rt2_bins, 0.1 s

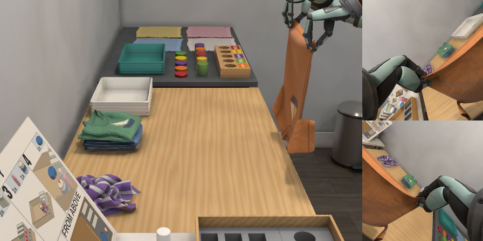R 495 -121 362, 26 1 -97, 96 4 26, 0, tips 11 31 103, 18 37 104, 4 38 105. L 496 117 361, 26 -2 -97, -96 6 -26, 0, tips 14 -27 103, 18 -38 104, 4 -34 103. Base. Camera 816 1275 662, 0 -92 -40, -100 0 0

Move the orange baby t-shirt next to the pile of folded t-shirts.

0 127 128 128 128 128 128 255 128 128 128 128 128 128 128 128 128 127 128 128 128 128 128 255 128 128 128 128 128 128 128 128 128 128 144 128
